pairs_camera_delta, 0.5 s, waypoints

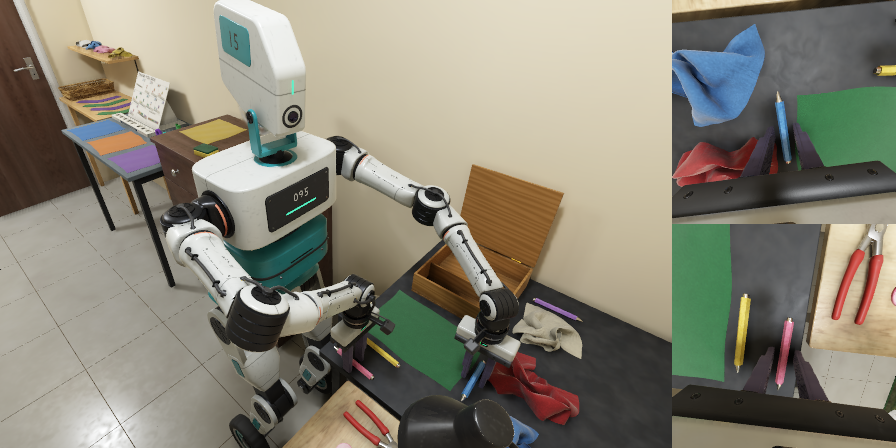R 46 361 998, -1 82 58, -69 41 -59, 36. L 346 382 950, 1 82 58, -78 -35 51, 34. Base. Camera 883, 0 -82 -58

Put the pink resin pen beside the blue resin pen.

R: position x=+0 y=+1 z=+1 | L: position x=+0 y=+0 z=+0 | base forward=+0 left=+0 turn_left=+0.0
